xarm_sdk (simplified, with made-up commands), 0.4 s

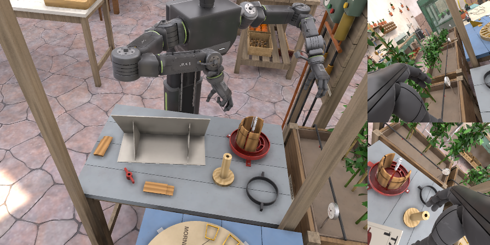R 371 -139 1113, -17 -20 -96, 75 61 -26, 65, tips 12 1 105, 20 78 106, 5 78 105, -9 34 56, -18 33 50. L 502 273 1111, 17 -24 -96, -96 19 -22, 69, tips 13 1 105, 20 -80 106, 6 -80 105, -9 -34 55, -18 -33 50. Base. Camera 1031 -722 1837, -61 39 -69, 52 86 3
right.set_servo_cartesian([371.5, -139.0, 1113.0, -165.0, 2.7, 130.2])
right.set_gripper_position(684)
right.move_thumb(12.3, 0.6, 104.7)
right.move_index(19.6, 77.9, 105.6)
right.move_middle(5.2, 78.3, 105.1)
right.move_ring(-8.6, 33.5, 55.5)
right.move_little(-17.7, 33.1, 50.1)
left.set_servo_cartesian([501.7, 273.0, 1111.0, -167.3, -11.3, -104.0])
left.set_gripper_position(727)
left.move_thumb(12.7, 1.3, 104.6)
left.move_index(20.2, -80.3, 105.6)
left.move_middle(5.6, -80.3, 105.2)
left.move_ring(-8.7, -34.2, 55.3)
left.move_little(-18.3, -32.9, 49.9)
base.move(0.0, 0.0, 0.0)

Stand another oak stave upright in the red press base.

right.set_servo_cartesian([379.4, -207.8, 1079.8, -163.8, 7.9, 110.6])
right.set_gripper_position(683)
right.move_thumb(12.4, 0.7, 104.7)
right.move_index(19.6, 78.1, 105.6)
right.move_middle(5.2, 78.5, 105.1)
right.move_ring(-8.6, 33.6, 55.0)
right.move_little(-18.2, 33.1, 49.5)
left.set_servo_cartesian([501.6, 273.1, 1111.0, -167.1, -11.3, -104.0])
left.set_gripper_position(726)
left.move_thumb(12.7, 2.1, 104.8)
left.move_index(20.2, -80.7, 105.6)
left.move_middle(5.6, -80.7, 105.3)
left.move_ring(-8.8, -34.3, 55.0)
left.move_little(-18.1, -33.0, 49.9)
base.move(-0.1, -0.1, 0.0)
